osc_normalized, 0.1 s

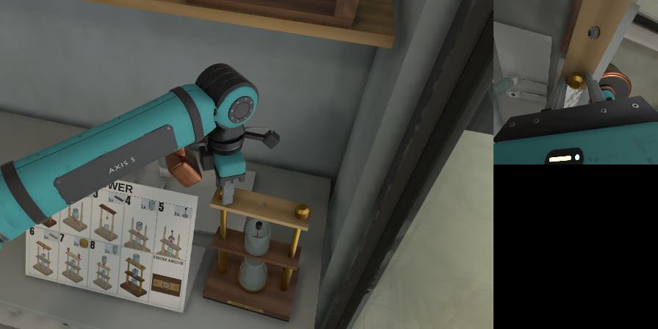R 588 -387 1119, 0 0 -100, -81 -58 0, 37. Camera 96 -566 1691, 70 19 -69, 31 -95 5

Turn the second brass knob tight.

[0.000, 0.001, -0.002, 0.002, -0.001, 0.003, 0.33]
